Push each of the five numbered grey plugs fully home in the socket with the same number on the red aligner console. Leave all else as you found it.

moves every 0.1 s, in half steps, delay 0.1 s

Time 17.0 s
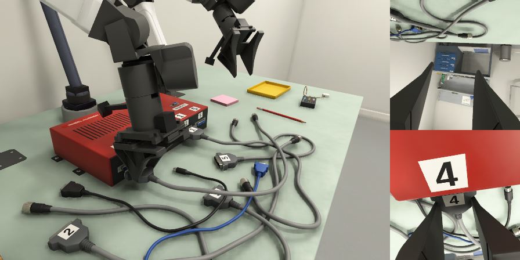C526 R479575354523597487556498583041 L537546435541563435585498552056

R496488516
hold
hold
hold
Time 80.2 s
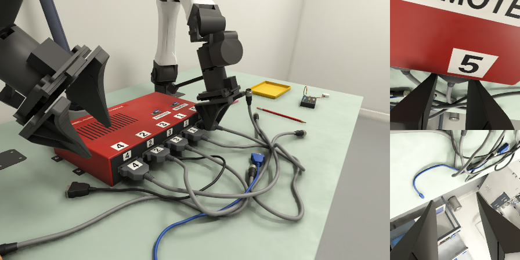C526 R468545332572569511527458586056 L514576408528594482557499582040

L234484738598510617500
L235482736598508617500
hold
L252480722592508611500
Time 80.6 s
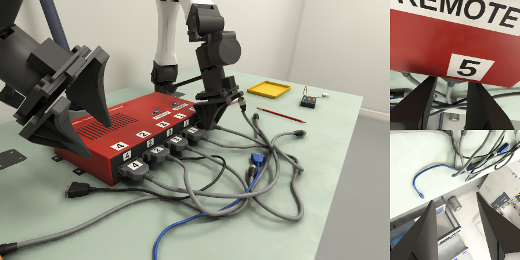C526 R468545332572569511527458586056 L512576410527595484557498582040

L289492683577510592500
L335504636556510571500
L385504590536508549500
L435504548518506527500
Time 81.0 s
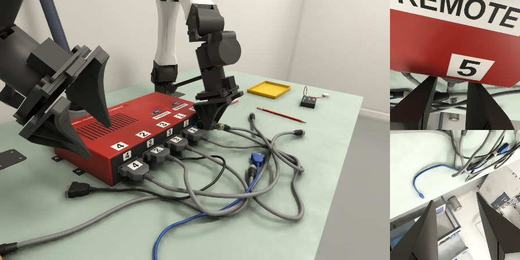C526 R468545332572569511527458586056 L512576409527595483557498582040

L486488506500500504500
L528472471484496487500
L535470466479496483500
L533470465
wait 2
L512484481490500493500
L501494494496500498512
L498496495498500499500
hold
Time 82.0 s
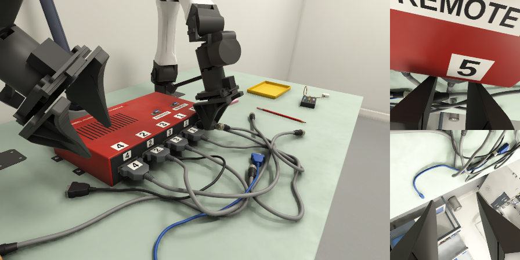C526 R468545332572569511527458586056 L514575408530594482556499583050

L499496497
L501492498
L504468502498502499500
L508438506499504497503
L517408511495510493500
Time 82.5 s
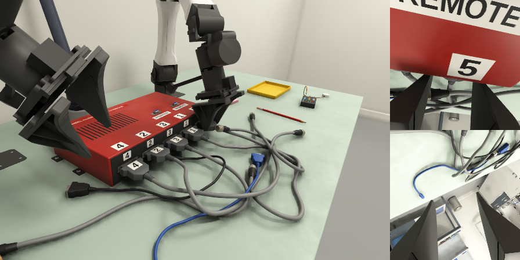C526 R468545332572569511527458586056 L514576408530594482556499583052

L529380510487518487508
L543366522479526478500
L551368537474532471509
L557376547474534467500
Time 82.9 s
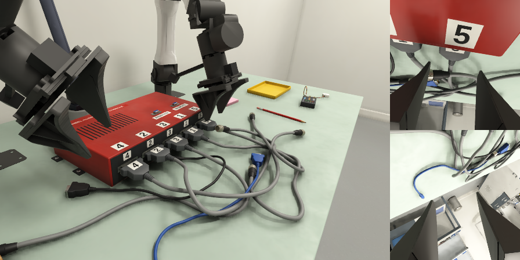C526 R468545332572569511527458586056 L517566409532592477558499581063

L557384547472534466503
L548408542477526470500
L535436533482518478500
L521464520
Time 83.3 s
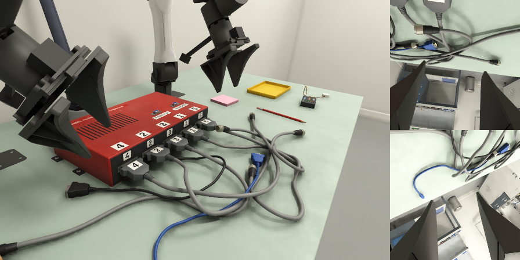C526 R468545332572569511527458586056 L525548415542582462566500575075

hold
hold
hold
L500500500496504498500
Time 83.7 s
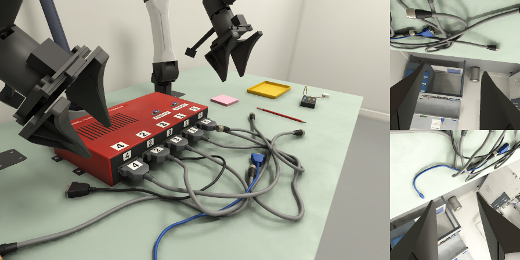C526 R468545332572569511527458586056 L527544418545579458569499572075

hold
hold
hold
hold
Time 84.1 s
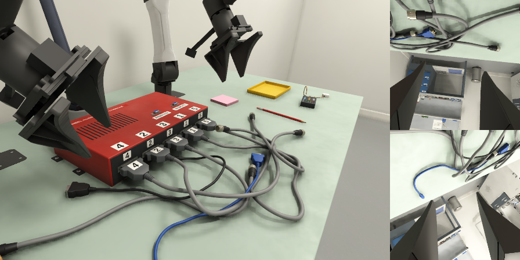C526 R468545332572569511528458586056 L527544418544579458570499572075

hold
hold
hold
hold
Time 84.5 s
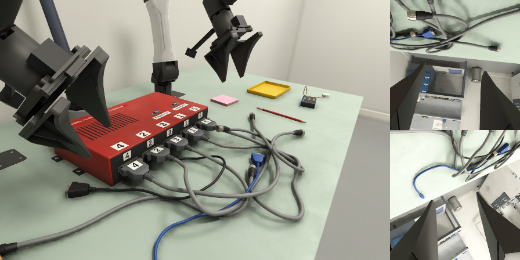C526 R468545332572569511528458586056 L527544418544579457570499572075

hold
hold
hold
hold
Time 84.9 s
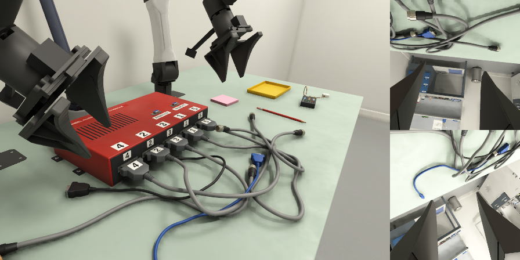C526 R468545332572569511528458586056 L527544418544579457570499572075

done
